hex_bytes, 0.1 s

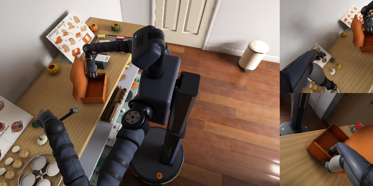R -387 1060 947, 0 100 0, 18 0 -98, 3, tips 16 39 123, 21 58 126, 5 56 124, -13 54 121, -27 53 109. L -454 789 405, -19 96 18, 72 26 -64, 96, tips 15 12 123, 21 -106 124, 4 -107 125, -12 -107 122, -28 -104 102. Base. Camera 1951, -3 81 59, 100 3 0

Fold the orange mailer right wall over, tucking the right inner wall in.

7F97FD804800800800FF07F17FE80D8008008008008008008037F880E8008008007FB7FA8058008008000008008008008008008008008008008008008008008008008B9800801
